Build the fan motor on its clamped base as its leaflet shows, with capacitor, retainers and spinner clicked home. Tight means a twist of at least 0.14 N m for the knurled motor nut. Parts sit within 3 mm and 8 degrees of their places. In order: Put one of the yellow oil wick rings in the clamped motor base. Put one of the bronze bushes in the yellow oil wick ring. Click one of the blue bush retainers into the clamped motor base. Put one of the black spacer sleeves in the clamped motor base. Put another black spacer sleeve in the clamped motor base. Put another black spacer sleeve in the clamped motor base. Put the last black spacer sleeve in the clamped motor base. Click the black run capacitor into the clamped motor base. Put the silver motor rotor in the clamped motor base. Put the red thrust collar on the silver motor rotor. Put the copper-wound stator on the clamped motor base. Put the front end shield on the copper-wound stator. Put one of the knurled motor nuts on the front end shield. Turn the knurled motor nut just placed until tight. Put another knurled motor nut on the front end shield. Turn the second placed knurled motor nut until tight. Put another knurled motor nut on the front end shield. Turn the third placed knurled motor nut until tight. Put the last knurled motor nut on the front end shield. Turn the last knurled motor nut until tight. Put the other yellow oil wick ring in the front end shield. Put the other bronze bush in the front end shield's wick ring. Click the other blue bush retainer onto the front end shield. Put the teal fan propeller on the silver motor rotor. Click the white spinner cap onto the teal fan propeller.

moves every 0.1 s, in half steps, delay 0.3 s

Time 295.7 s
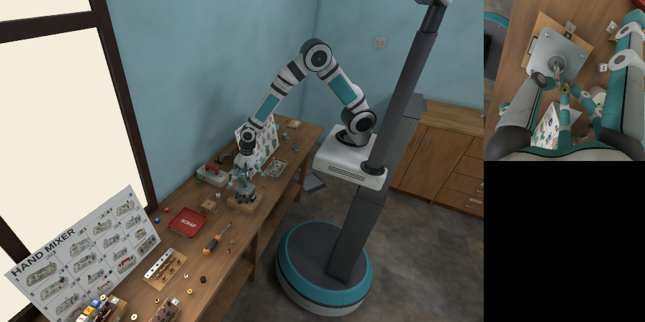C536 R505706493492599489442504581018t500484646i608465634m511513647r490515648l393465634e570561503

R502496501500482500500t500501500m499499500r501499500l496499496
R502498501500446500500
R501498503500420500500
R499498502500406500500i501500499
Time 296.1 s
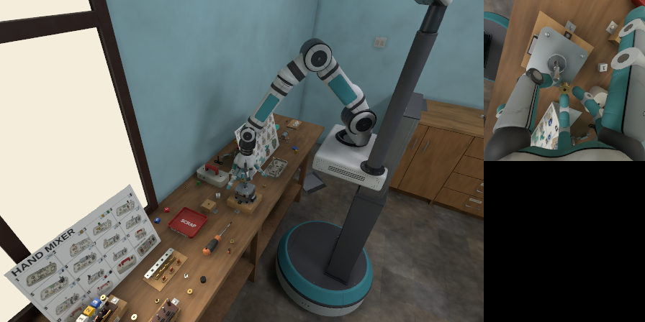C536 R505706493492599489442504581029t500478646i610464631m513518647r487518647l390464632e570561503

R500498500500400500500
R500498500500394500500
R500498500500388500500r500499500
R502498501500384500500t500503500m498497500r502497500
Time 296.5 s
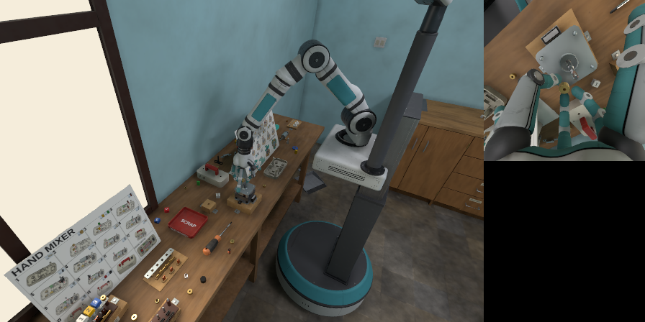C536 R505706493499599487408504539026t500479646i612464629m512517646r488517647l387464629e568563504

R501498498500386500500t500504500m497496500r503496500
R503498499500442500500t500505500r503496500
R504498501500528500500t500505500m497496500r503495500
R503498503500586500500t500505500m497496500r503495500
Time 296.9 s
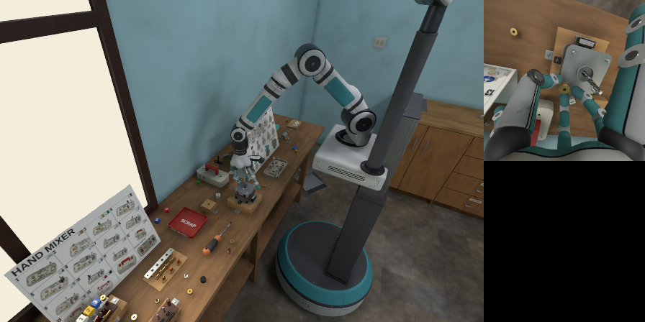C536 R505706493509599490410504456024t500480646i613464629m512516646r488516647l387464629e565566503

R503498503500610500500t500499500m498498500r500499499
R506498502500614500500t500505497i499500501m497497497r502495497l501500501
R506498500499610502500t500509495i496501504m495494495r504493495l505501504
R506498500499604502500t500512494i494502505m494492494r506490494l506502505
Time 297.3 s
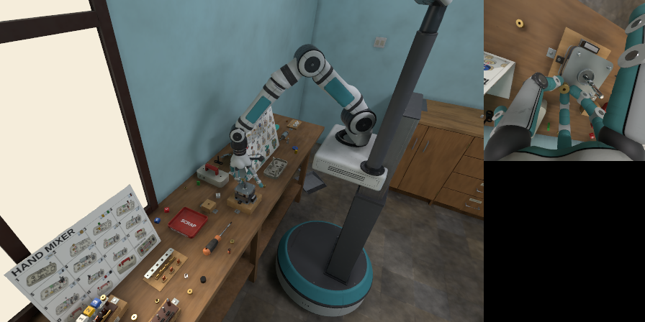C536 R505706493509599490408504460016t500484647i613464629m510513647r491513648l387464629e565566503

R506498502500598500500i494502505m495493495r505489494l506502505
R506498502500588500500t500507496i497501503m496495497r503491496
R504498499500562500500t500502499i502499499m498499499r500497499l499500499
R504496499500528500500t500499500i504499497m500501500r499500500l496499497
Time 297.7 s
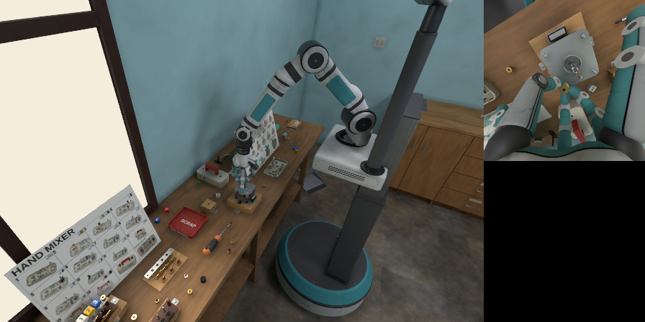C536 R505706493498599486410504543014t500486646i610464632m509512646r493514647l391464632e568563504

R504496501500476500500r499501500
R502498501500432500500t500499500m500501500r499500500l498499498
R500498500500410500500t500499500r499501500
R500498500500400500500t500497499m502502499r498502499
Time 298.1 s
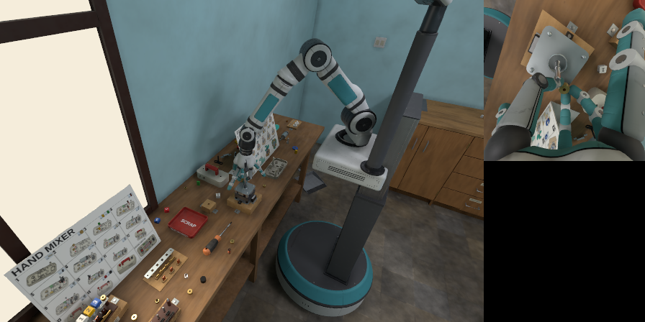C536 R505706493492599489439504579016t500485647i609465633m510512647r493515648l392465633e570561503

R502498501500396500500t500496499r497503499
R500498500500390500500t500497500
R500498500500386500500t500503501i502499498m499498501r501496500l497499498
R500498500500384500500m498497501
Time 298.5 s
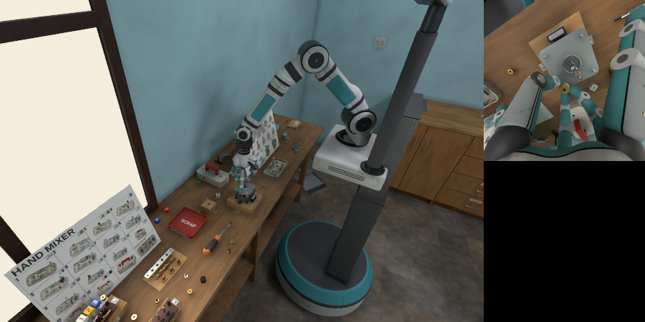C536 R505706493500599487404504527019t500483647i611464631m510514647r491516647l390464631e568563504

R501498498500412500500t500505500m497497500r502495500
R502498501500494500500t500506500m496495500r503495500
R503498503500568500500t500501500r500499500
R505498504500602500500t500502499m499499500r501498499
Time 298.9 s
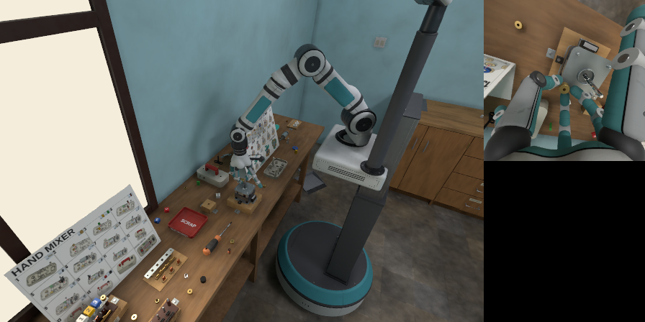C536 R505706493510599491417504444019t500483647i612464630m511514647r490515647l387463629e565566502

R506498502500612500500t500506496m496496496r503494496l501500501
R504498501499612502500t500510495i497501503m493494494r505491495l504501503
R504498501499608502500t500512493i493502506m491492493r507490493l507502506
R506498500500602500500i492502506l506502505
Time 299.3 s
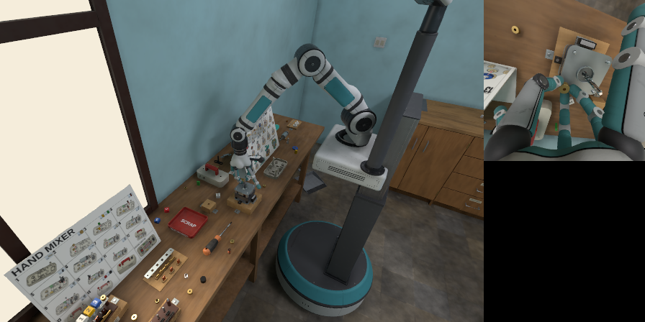C536 R505706493508599489404504473015t500484648i612463630m510511648r491514648l387463629e565565503

R504496499500594500500t500511494i494502505r507491494l505502504
R504496499500572500500t500505498i501500500m496496498r503496498l501500501
R504496501499544502500t500499500i504499497m500499500r500499500l497499497
R504496501499498502500t500499500i504499496m500501500r499500500
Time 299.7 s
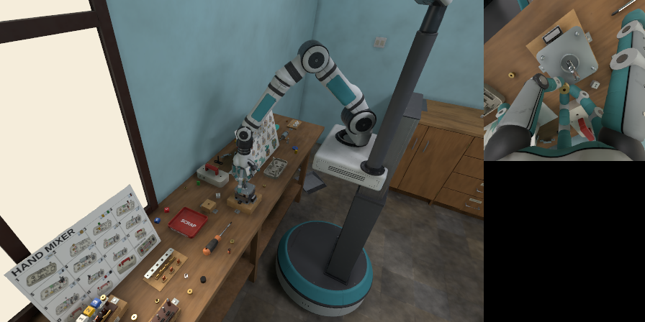C536 R505706493496599487415504553013t500486646i606465635m509511647r491513647l393465634e568562504

R502498501500446500500t500499500r499500500
R502498501500418500500t500499500m500501499r499501500
R500498500500404500500t500498500m501501499
R500498500500398500500t500495500m504504499r498504499l499500500
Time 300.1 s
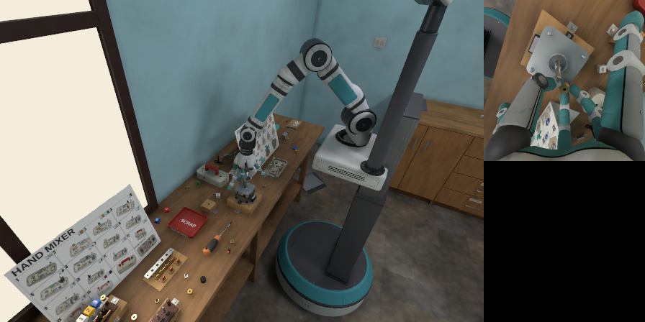C536 R505706493492599489435503576016t500484647i607465635m511512648r491513648l393465634e570561503

R499498502500392500500i506498494l498499498
R500498500500386500500t500503499i507497493m499500500r502498499l496499497
R501498498501384498500t500506500m497497501r503496500
R501498498500390500500t500506500i506498494m497497500
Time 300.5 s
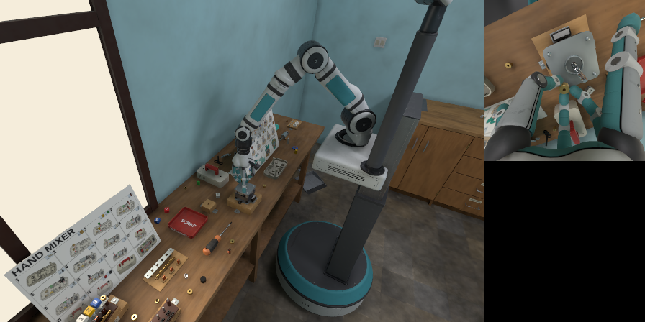C536 R505706493501599486401504516020t500482647i605466636m511514647r489515647l391464632e567564504

R502498501500458500500t500501500m496496500r503495500
R504498501500546500500m496495500r501499500
R503498503500594500500t500500499
R505498504500610500500t500505498m498498498r502496498
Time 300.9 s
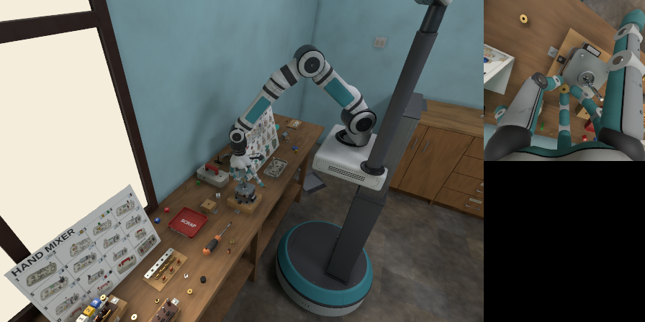C536 R505706493512599492424504435017t500484648i608465634m511514647r490513647l388464630e564567502

R506498502500612500500t500509496i503499497m496496496r504492496l502501501
R506498502500610500500t500512494i499500500m494493494r505489494l505502504
R506498502500604500500t500512494i496501503m493492494r506488493l507502506
R506498500500598500500t500511494i496502504l506502505
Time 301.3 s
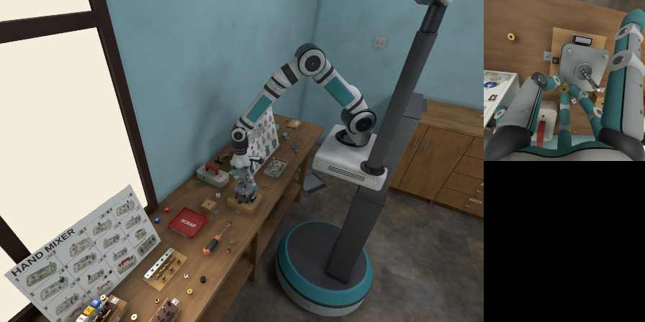C536 R504706493506599487401504486015t500484647i608465633m509511648r492514648l387463629e566565504

R506498500499584502500t500507496i499500501m495495496r503492496l501500501
R504498499499556502500t500501499i503499497m499499499r501498499l497499497
R504496499500518500500t500499500i504499497m500501500r499500500l495499496
R504498501500466500500m500501500r499500500
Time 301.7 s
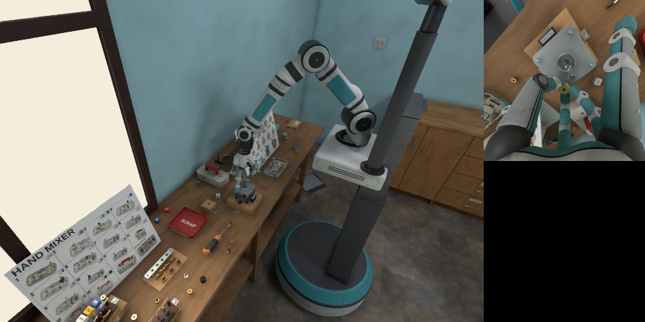C536 R505706493495599487421504562013t500486647i602467638m509511647r492513647l397466638e569562504

R502498501500426500500t500499500m500501500r499500500l496499497
R500498500500408500500t500499500r499501500
R500498500500400500500t500496499i501499499m502502499r498503499
R500498500500394500500t500495500i503499497m504504499r497503499l496498497
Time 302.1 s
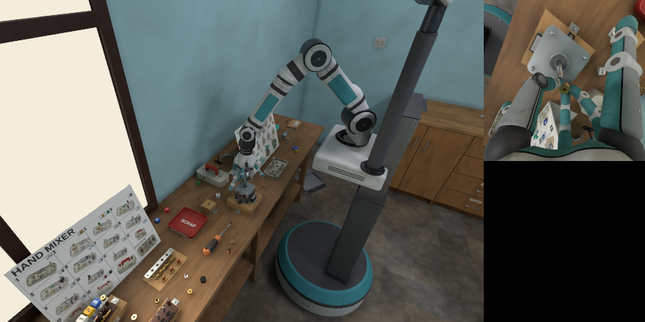C536 R505706493493599488430504571017t500484647i604466637m510513647r492515648l396467637e569561504

R500498500500388500500t500497500i505498496m503503499l496498496
R500498500500386500500t500505500i507498494m497496500r502495500l494498495
R500498500500384500500t500505500m497497500r502495500
R503498499500426500500t500505500m497497500r503495500
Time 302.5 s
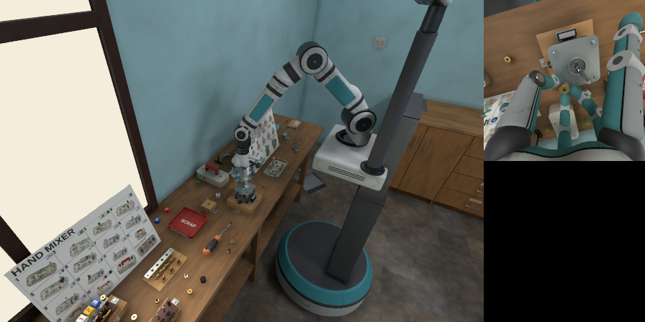C536 R505706493503599486400504503022t500481646i606465635m511515647r490517647l393465634e567564504

R504498499500512500500t500505500m496496500r504495500
R504496501502578501500t500500499r501499499
R503498503500606500500t500500499m497496500
R506500502499612502500t500506497m497497497r503494497l501500501
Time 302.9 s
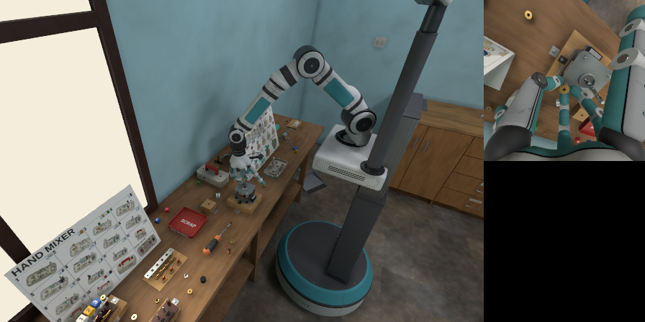C536 R505706493512599493426504433017t500484647i612464630m510513647r490513647l388464630e564567502

R506498502499612502500t500511496i498501502m495495495r505491496l504501504
R506498502500608500500t500514494i494502505m492492493r507489494l506502505
R506498502500600500500i492502507l507502506
R504498499500590500500t500510495i494502505m493493495r506491495
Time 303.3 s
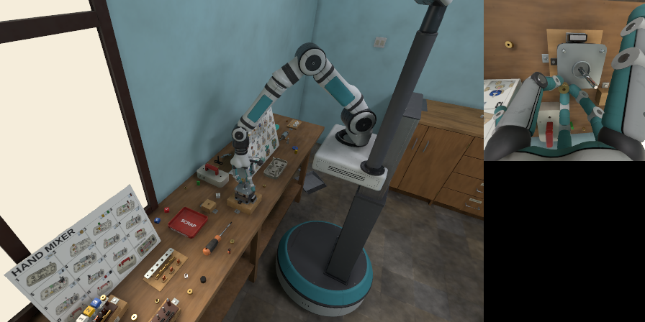C536 R505706493504599487400504499015t500484647i612464630m509511648r491513647l387464629e566564504

R504498499500566500500t500504498i502499498m497497498r502496498l499500500
R504498501499540502500t500499500i506498495m500501500r499500500l496499497
R504498501499518502500r499500500
Rt500499500i504499497m500501500r499501500
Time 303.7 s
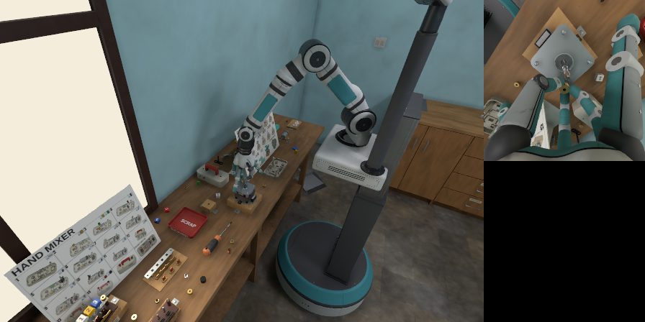C536 R505706493494599488428504569013t500486647i604466637m509511647r492513648l394465635e569562503

R502498501500500500500
Rt500498499m501502499r498502499
Rt500494499i501500499m503505499r497504499l499499499
Rt500493499i502499498m503506499r496504499l498499498
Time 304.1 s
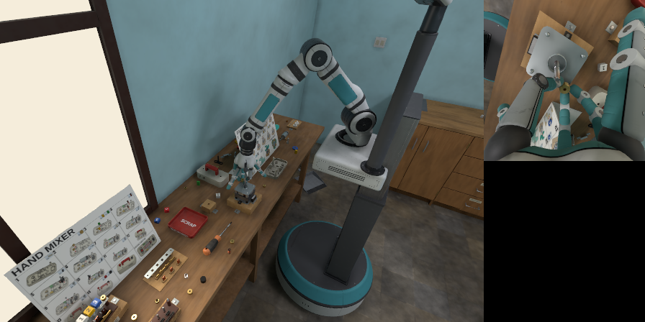C536 R505706493491599489442504581017t500484648i610464632m511513648r491514648l391465633e570561503

Rt500496500i503499497m502504500l497499497
Rt500501500m499500500r499500500
R502498501500476500500t500502500i504499496r501499500l497499497
R502498501500440500500
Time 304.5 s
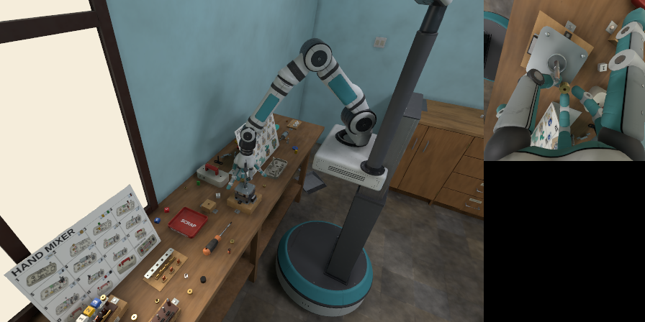C536 R505706493491599489442504581027t500478646i609465633m513517646r488517647l390464632e570561503

R502498501500416500500
R499498502500404500500l497499497
R499498502500398500500
R500498500500392500500
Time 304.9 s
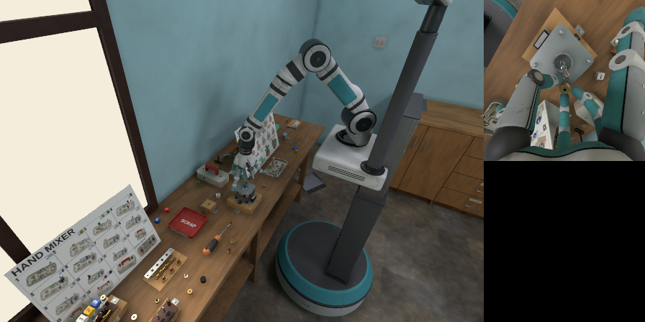C536 R505706493495599487420504560025t500480647i610465632m512517647r488517647l389464631e569562503

R501498498500388500500t500501500i503499497r500499500l498500498
R501498498500386500500t500504500m497497500r502496500
R500498500500390500500t500505500m497496500r503496500
R502498501500458500500t500505500m497496500r503496500l498499498
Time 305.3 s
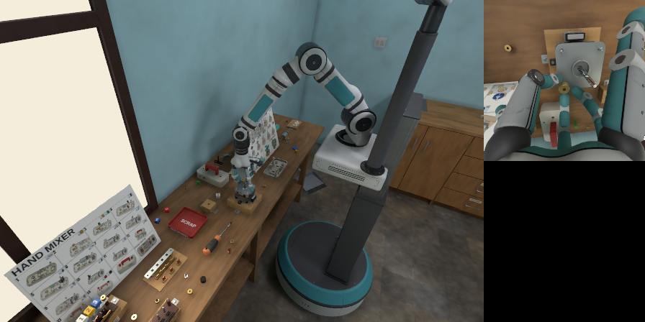C536 R505706493506599488401504483025t500480647i610465632m512517646r488517647l389464630e566564504

R504498501500544500500t500505500m497496500r503496500
R506496502500594500500t500500499m497496500r503496500
R504498501500610500500t500503499m499498499r501498499
R506500502500612500500t500507496i501499499m497495496r503495496l500500499
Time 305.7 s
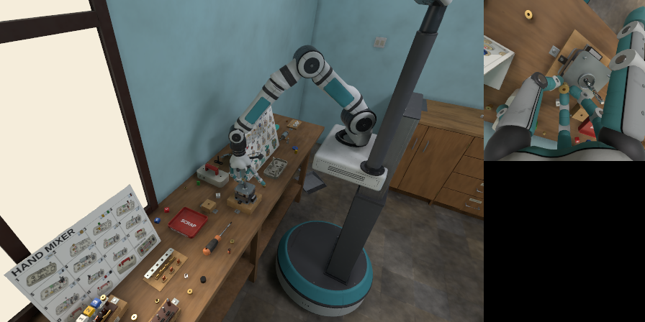C536 R505706493511599492420504439016t500484647i610465632m509513647r491513647l389464631e564567502

R506498502500610500500t500511494i498500502m495493494r504491494l503501503
R506498502500604500500t500511494i495501504m494493495r504489494l506502505
R506496502500596500500i493502506l506502505
R506496502499584502500t500507496i497501503m496496497r502492496l503501502
